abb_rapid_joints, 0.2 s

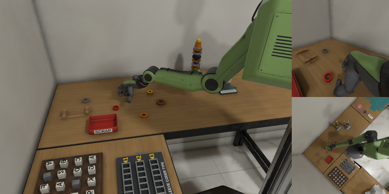R joints 25 -4 64 -42 40, 670 -92 37, 25 44 -86, 87 -49 1, 27, tips 16 18 107, 16 76 108, 6 44 74, -10 40 67. Torso joints 744. Base. Camera 94 696 704, 40 -72 -56, -88 -47 -2
MoveAbsJ [25.0,-3.7,63.7,-42.0,39.8], vmax, fine, tool0;
g_MoveTo 26.8;
Set_thumb [16.1,18.2,106.6];
Set_index [16.2,76.1,107.5];
Set_middle [6.5,43.9,74.2];
Set_ring [-9.8,40.3,66.5];
Set_torso [743.9];
Set_base [0.0,0.0,0.0];

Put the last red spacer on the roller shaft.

MoveAbsJ [25.9,-4.2,62.0,-41.1,39.3], vmax, fine, tool0;
g_MoveTo 26.5;
Set_thumb [16.3,18.0,106.1];
Set_index [15.9,76.8,107.9];
Set_middle [6.5,44.0,74.2];
Set_ring [-9.8,40.4,66.5];
